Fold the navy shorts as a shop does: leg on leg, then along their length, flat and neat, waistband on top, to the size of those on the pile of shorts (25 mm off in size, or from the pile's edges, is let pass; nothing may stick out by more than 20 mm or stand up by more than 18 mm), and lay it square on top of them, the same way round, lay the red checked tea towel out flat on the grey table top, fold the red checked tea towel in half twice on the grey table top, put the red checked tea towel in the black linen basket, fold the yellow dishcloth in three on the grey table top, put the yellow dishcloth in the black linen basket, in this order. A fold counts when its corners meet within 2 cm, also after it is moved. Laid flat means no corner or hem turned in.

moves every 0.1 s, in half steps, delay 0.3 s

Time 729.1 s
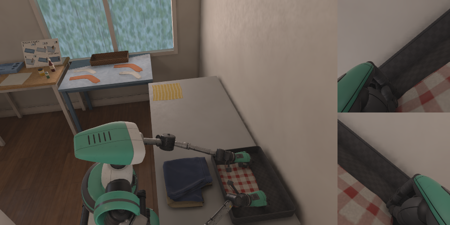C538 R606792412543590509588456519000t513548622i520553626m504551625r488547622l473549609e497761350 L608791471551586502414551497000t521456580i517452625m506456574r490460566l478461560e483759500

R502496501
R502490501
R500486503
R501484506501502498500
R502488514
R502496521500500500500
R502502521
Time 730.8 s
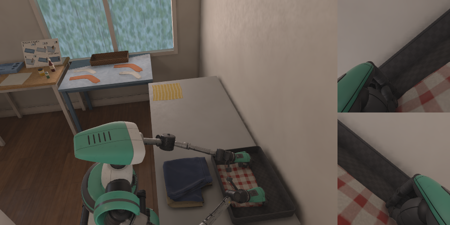C538 R607793417543590509588456519000t514547622i522551626m503551625r487548622l472550609e498761355 L608791471551586502414551497000t521456580i517452625m506456574r490460566l478461560e483759500

hold
Rm502492496
Rt507521489i502481492
hold
Rm502491496
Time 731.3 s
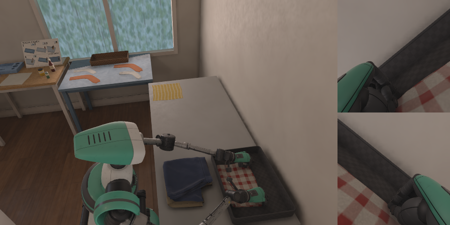C538 R606793417543590509588456519000t511550622i517553626m502552625r487547622l472549609e498762355 L608791472551586502414551497000t521456580i517452625m506456574r490460566l478461560e483759500

hold
Rt505520489
hold
Li500502499
hold
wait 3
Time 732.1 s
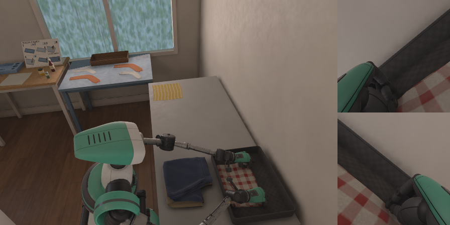C538 R607793417543590509588456519000t514551621i523551626m504552625r487547622l472549609e498762355 L608791472551586502414551497000t521456580i517452625m506456574r490460566l478461560e483759500

Li500501500
hold
Li500502499
Li500501500
hold
Li499500500
Li500501500
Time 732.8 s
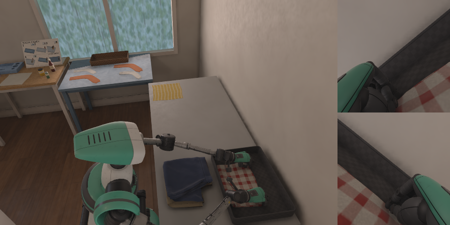C538 R607793417543590509588456519000t514551621i523551626m504552625r487547622l472549609e498762355 L608791472551586502414551497000t521456580i517453624m506456574r490460566l478461560e483759500

hold
hold
hold
Li500499500
hold
hold
hold
Li499498501
L500504500500500500500
Li499497501
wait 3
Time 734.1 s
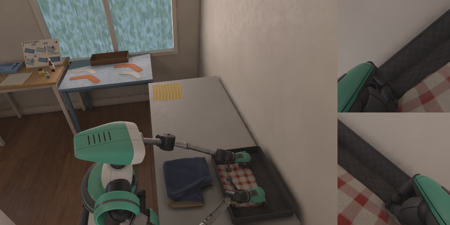C538 R606793417543590509588456519000t514551621i523551626m504552625r487547622l472549609e498762355 L608791472551586502414551497000t521456580i517453624m506456574r490460566l478461560e483760500

hold
Li500501500
R501502498
R501502496
R499502492
R498502489 Li500502499
R499502487
R501502488
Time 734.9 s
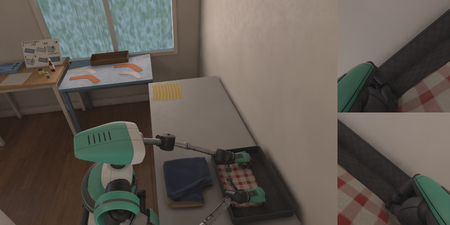C538 R607793417543590509588456519000t514551621i523551626m504552625r487547622l472549609e498762355 L608792472551586502414551497000t521456580i517451625m506456574r490460566l478461560e483760500

R500502490
R500502493 Li500498501
R500502493
Li499500500
Li500504499
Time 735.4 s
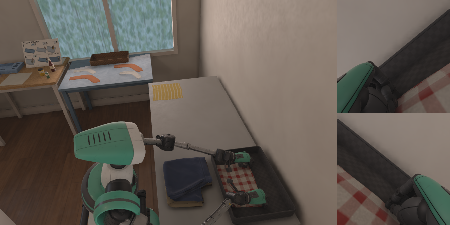C538 R606793415543590509588456519000t514551621i523551626m504552625r487547622l472549609e497762353 L608792472551586502414551497000t521456580i517451624m506456574r490460566l478461560e483760500

hold
Li501504498
L500502500
hold
L500504500
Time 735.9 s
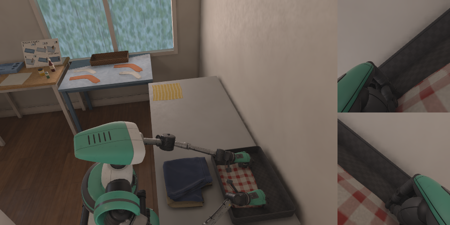C538 R606793414543590509588456519000t514551621i523551626m504552625r487547622l472549609e497762352 L608792472551586502414551497000t521456580i517453624m506456574r490460566l478461560e483760500

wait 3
Lt501500500
Li499500500
hold
Li499499500
Li499499500
Lt499500500
Lt499499500
Li499498501
hold
Li499497501
hold
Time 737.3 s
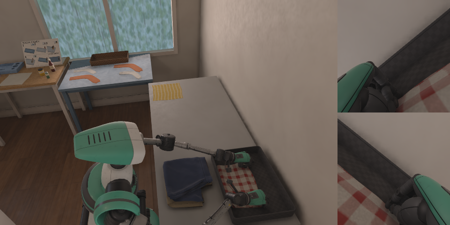C538 R606793414543590509588456519000t514551621i523551626m504552625r487547622l472549609e497762352 L608792472551586502414551497000t521455580i517453624m506456574r490460566l478461560e483760500

hold
hold
hold
hold
Lt500501500
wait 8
Li499500500
hold
hold
L502496501
L503486502
L503476510500498503500
L496468519500498507500i500501500
L492470529499500509500
L491474537500500507500
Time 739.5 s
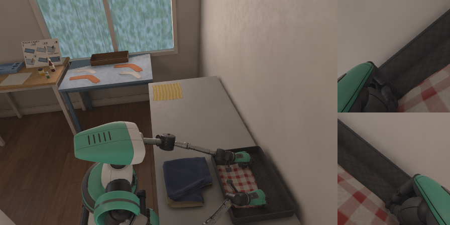C538 R606793414543590509588456519000t514551621i523551626m504552625r487547622l472549609e497762352 L608790472551586502414551497000t521456580i517452625m506456574r490460566l478461560e483758501

L490478539501500508500i500499500
L489476536500500510500
L490472535499500509500
L490470532500500507500i500501500
L489468534500500507500i500502500
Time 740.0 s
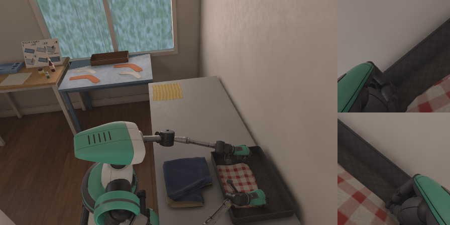C538 R606793414543590509588456519000t514551621i523551626m504552625r487547622l472549609e497762352 L606784480545589502411545496000t521456580i517453624m506456574r490460566l478461560e482755506

L490466532500500507500i500501500
L490466532500500507500i500499500
L489468529500500507500
L490472525500500507500
L493478517i500498501e499480512
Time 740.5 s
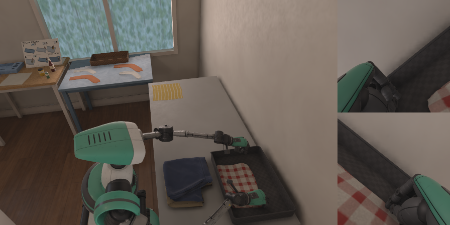C538 R606793414543590509588456519000t514551621i523551626m504552625r487547622l472549609e497762352 L603776488539592502408539496000t521456580i517453624m506456574r490460566l478461560e481751512

L496486509500500503500i500498501
hold
hold
L500502500
hold
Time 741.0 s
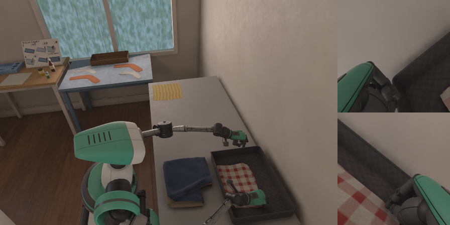C538 R606793414543590509588456519000t514551621i523551626m504552625r487547622l472549609e497762352 L600769494535594502406535496000t521456580i518453624m506456574r490460566l478461560e480746516

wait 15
R501500498 L500498500
R503492500 L494492501499500502500
R503482500 L489484502498500506500
R500466497499500502500t504512494i497490495m500495497r500503500l500503500 L478476504500500507500
R495454494500498503500t502496500i499500498m500502499r500507500l499506500 L470470504501500508500
R491450489499500504500t502485502i499506499m500507500r500511500l500510500 L469470502499500509500
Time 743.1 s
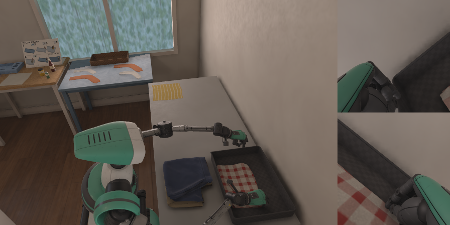C538 R606792414543590509588456519000t514551621i523551626m504552626r487547622l472549609e497761352 L599768494533594501406533496000t521456580i518453624m506456574r490460566l478461560e480746516

R489452485499500504500t502489503i499502500m500502500r500505500l500505500 L470474501499500509500
R488456482498500506500t501485504i500507501m500506501r500507500l501506500 L473480500500500507500
R487456481500500507500t500487502i500510501m500509500r500508500l500509500 L474482502501500506500
R484456481499500509500t500486501i500513500m500511500r500513500l500509500 L476482503501500506500
R483458478499500509500m500509500r500509500l500508500 L476482503499500504500
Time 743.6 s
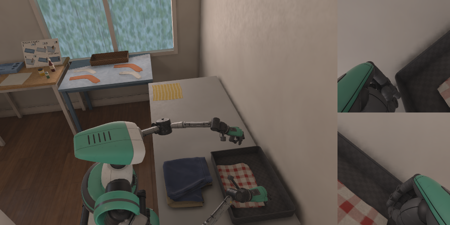C538 R605782412540591509589459519000t515541623i521555625m504557625r487556621l472557609e498757349 L592762495527596501404527496000t521456580i518453624m506456574r490460566l478461560e478744520

R482460477499500509500r500506500l500507500 L477484501499500504500
R481464475497500508500 L482488502499500504500
R485470480498500506500 L487490501499500504500
R489480485499500504500e499484484 L490494500
R493490493
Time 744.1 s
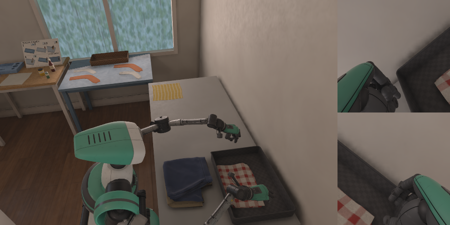C538 R600770405533594507592466519030t515525625i521569626m504569626r487569621l472570609e498752343 L585757495523597501403523496000t521456580i518453624m506456574r490460566l478461560e475742524

R497496498
hold
hold
Li499499500
Lt500499507i499491502m500500504r500500501
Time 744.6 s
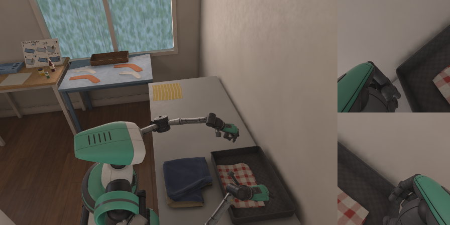C538 R598767403531595507593469520030t515524625i521569626m504569626r487570621l472571609e498750341 L584756495521598500402521496000t521456580i518453624m506456574r490460566l478461560e475742524

Lt498507528i499472505m499496522r500502513l500502505
Lt495531542i501454503m498474543r498490539l500499526
Lt495549534i504451498m498449544r497453553l496475546
Lt497547515m499449527r496436539l492441538
Lt499526502i503484496m500467508r499445514l493441516
Lt500511498m500484499r501479500l498462497
Lt500505499m500491499r501491498l501484494
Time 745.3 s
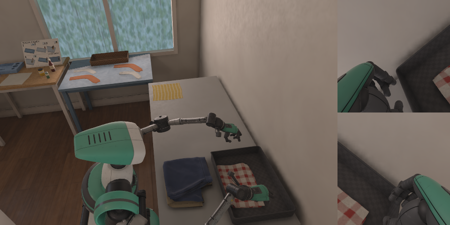C538 R598767403531595507593469520030t515524625i521569626m504569626r487570621l472571609e498750341 L584756495521598501402521496065t516493625i519404627m504421623r487434618l475451600e475742524

hold
Ll501497498 B500502500
B499505500
Ll500499499 B499510500
B498514500
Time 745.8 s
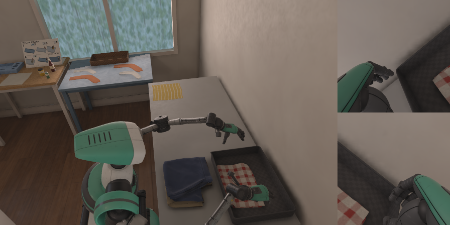C538 R598767403531595507593469520030t515524625i521569626m504569626r487570621l472571609e498750341 L584756495521598501402521496096t515512623i521396625m504395625r487395622l472397603e475742524

B498519500
B497523500
B496527500
R499498502 B496531500
B496535499
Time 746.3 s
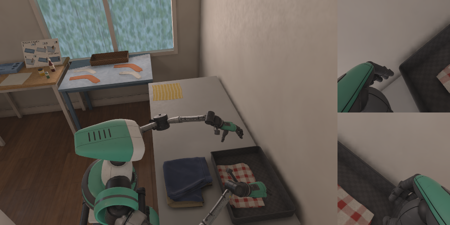C538 R596767409531595507593469520030t515524625i521569626m504569626r487570621l472571609e496750349 L582756502521598501402521496096t515512623i521396625m504394625r487393621l473399604e473742533

B495539499
B494542500
B494546500
B494549500
B493553499
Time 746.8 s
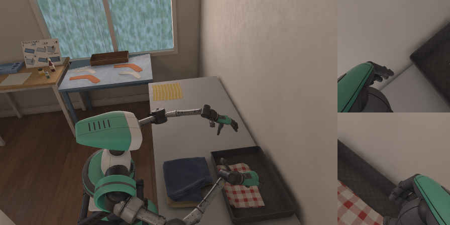C538 R592767427531595507593469520030t515524625i521569626m504569626r487570621l472571609e490750368 L578757519521598501402521496096t515512623i521396625m504394625r487393621l473399604e468742551

B493555500
B492558500
L499498502 B492560500
B492562499
B492564499
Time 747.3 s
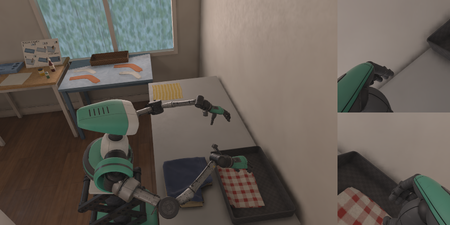C538 R584767454531595507593469520030t515524625i521569626m504569626r487570621l472571609e483750396 L570756546521598501402521496096t515512623i521396625m504394625r487393621l473399604e461742579

B491566499
B491567500
B491568500
B491569500
B491569499
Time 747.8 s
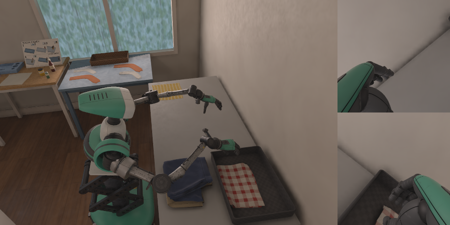C538 R577767483531595507593469519030t515524625i521569626m504569626r487570621l472571609e476750422 L563756575521598500402521497096t515512623i521396625m504394625r487393621l473399604e454742605

B492569499
B492569499
B491569500
B491568500
B491567500
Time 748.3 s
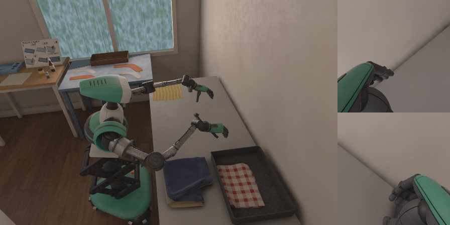C538 R567766519531595506593469519030t515524625i521569626m504569626r487570621l472571609e466750458 L553756611521598500402521497096t515512623i521396625m504394625r487393621l473399604e445742641

B491565499
B491564499
B492562500
B492560500
B493558500
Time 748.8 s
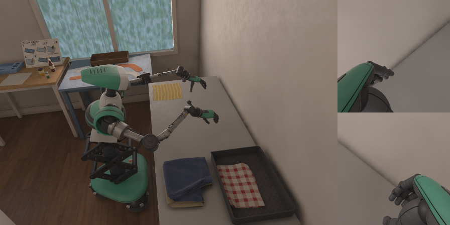C538 R558766554531595506593469519030t515524625i521569626m504569626r487570621l472571609e457750493 L544756646521598500402521497096t515512623i521396625m504394625r487393621l473399604e436742676

B493556499
B493553499
B493549500
B494546500
B495542500
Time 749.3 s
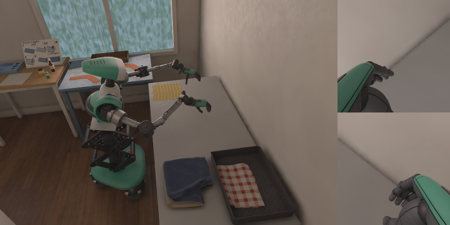C538 R549767587531595506593469519030t515524625i521569626m504569626r487570621l472571609e447750529 L536756680521598500402521497096t515512623i521396625m504394625r487393621l473399604e427742712

B495539499
B495535500
B496532500
B497527500
B497523500
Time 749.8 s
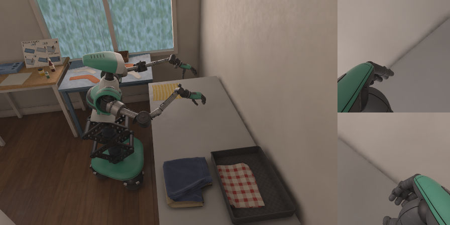C538 R544767608531595506593469519030t515524625i521569626m504569626r487570621l472571609e443750547 L530756700521598500402521497096t515512623i521396625m504394625r487393621l473399604e422742730

B497519500
B498515500
B499510500
B500505500
hold
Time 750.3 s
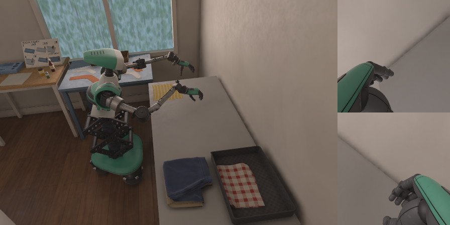C538 R540767622531595506593469519030t515524625i521569626m504569626r487570621l472571609e439750562 L527756715521598500402521497096t515512623i521396625m504394625r487393621l473399604e418742745

hold
hold
hold
hold
hold
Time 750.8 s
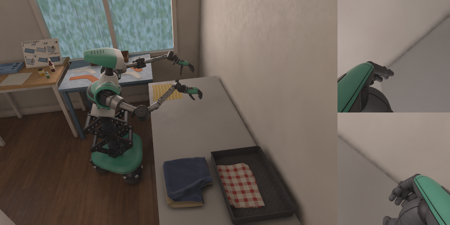C538 R540767624531595506593469519030t515524625i521569626m504569626r487570621l472571609e439750563 L527756716521598500402521497096t515512623i521396625m504394625r487393621l473399604e418742747

hold
hold
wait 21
R488500514499500502500t500496500i500504500m500504500r500504500l500504500 L488500504t500490501i500505500m500506500r500506500l500506503
R473500528499500504500t500491500i500510500m500510500r500509500l500509500 L473502510500500503500t500484501i500511500m500512500r500512500l500511505
R457500543498500506500t500489500i500511500m500511500r500511500l500511500 L457504516499500504500t499485501i500510500m500513500r500513500l500511504
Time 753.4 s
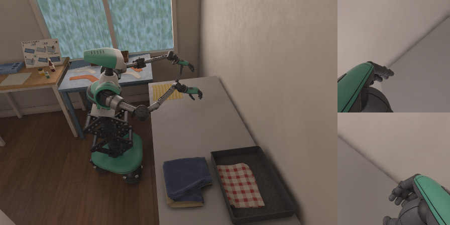C538 R540767624531595506593469519030t515524625i521569626m504569626r487570621l472571609e439750563 L526756716521598500402521497096t515512623i521396625m504394625r487393621l473399604e418742747

R448502554499498509500l500508500 L446508518498500506500t499487500i500506498m500513500r500513500l500511502
R441506559498498510500 L438512518500500507500t500493500i500507499m500513500r500513500l500504501
R440506558498498510500 L440512516500500507500t500493500i500510500m500506500r500505500l500503500
R439508555498500510500 L440514516500498507500i500506500m500505500r500505500
R438510554498500510500 L441516515500498507500t500499500i500501500m500500501r500503500
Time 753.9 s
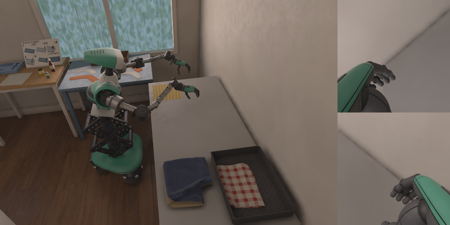C538 R530767633526596505594474520052t515514625i521580626m504581626r487581622l472583609e439751566 L516758720518598500402518497068t515493624i521409625m504411625r487410621l473414609e411744755

R436512553499498512500e506500516 L440518512500500507500t500492500i500503500m500503500
R436512553499498512500 L440518512500500507500t500499500i500503500
R435512550498500510500 L440520509500500507500t500493499i500505500
R432516548498500510500 L439522506500500507500t500503500i500501500
R432516545498498510500 L441524505500500507500i500499500e454492527
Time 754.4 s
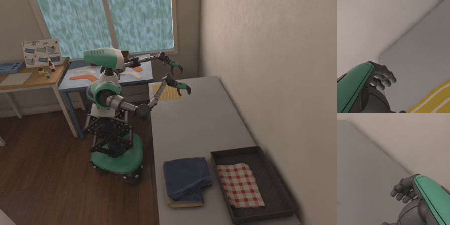C538 R513770648517599504596483521053t515513625i521581626m504581626r487582621l472584609e441752570 L500762723513599500401513496053t515486624i521417625m504417625r488418621l473416609e399746763

R433516543499498509500 L440524502500500507500
R431518542499500509500 L441526500498500506500
R431522539499500509500 L441532500498500506500
R432524538498500506500 L441534500500500507500
R430526536498500506500e501512523 L442536498500500507500
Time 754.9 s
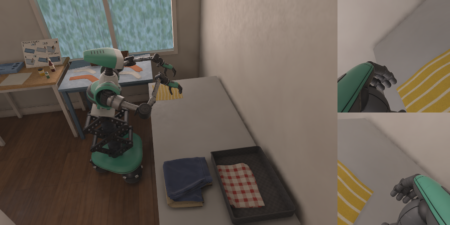C538 R496773659509600502597490521053t515513625i521581626m504581626r487582621l472584609e441754575 L486768724508600501400508496054t515487624i521419625m504418625r488418621l473416609e389745769

R430528534497500508500e501512523 L443538497500500507500
R432528530499500509500e498516523 L446538496
R444524524 L457532499499500504500
R458518517499500504500 L470522498499500504500
R480508508 L482512497
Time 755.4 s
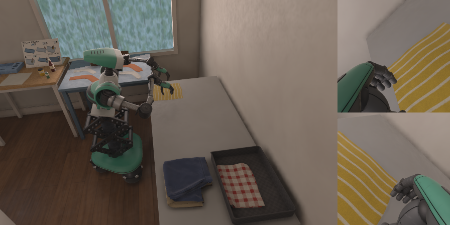C538 R477780668503600501598497521053t515513625i521581626m504581626r487582621l472584609e441758582 L470777724502600500400502496054t515488624i521419625m504418625r488418621l473416609e376743773

R493502503
hold
hold
R500514500500498500500 L502514501
R498528499 L504528501
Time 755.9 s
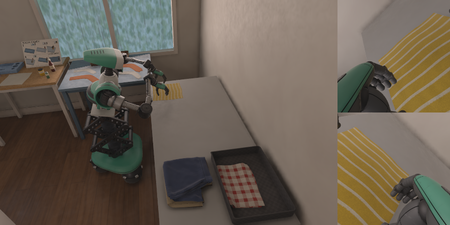C538 R468784672500600500598500521053t515513625i521581626m504581626r487582621l472584609e441761585 L463782723500600500400500496054t515488624i521419625m504418625r488418621l473416609e371740775

R498536499 L504534501
R500532500 L504530501500502500500
R500518500 L503520500
R498506499
hold
